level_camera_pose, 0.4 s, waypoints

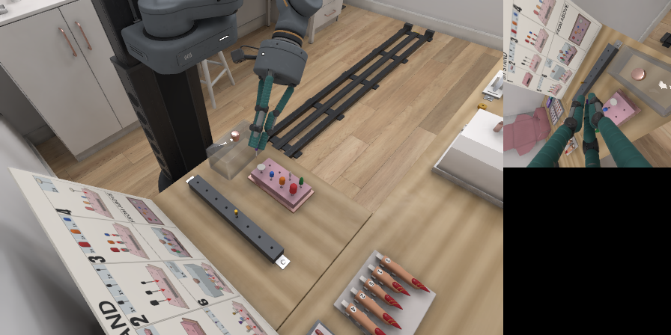R -8 442 425, -32 67 -67, -64 37 67, 10. Base. Camera 577, -3 78 63, 100 4 0
R498610356468567433436537567010 B500500500

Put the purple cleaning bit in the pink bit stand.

R511619358474568432432537563000
